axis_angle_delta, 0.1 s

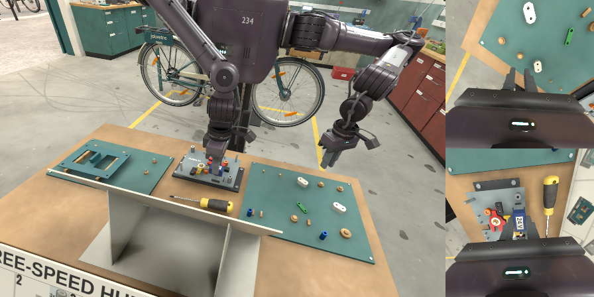R 417 39 83, 0 0 -100, 100 0 0, 25. L 293 388 95, 0 0 -100, 57 -82 0, 18. Base. Camera 908 144 548, -78 -15 -61, -25 97 8

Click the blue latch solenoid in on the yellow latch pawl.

right position: -0.1 0.0 -1.3; rotation: 0.83 -0.55 -0.02 0.1; gripper: 1.4
left position: 0.0 0.0 0.0
base: 0.0 0.0 0.0
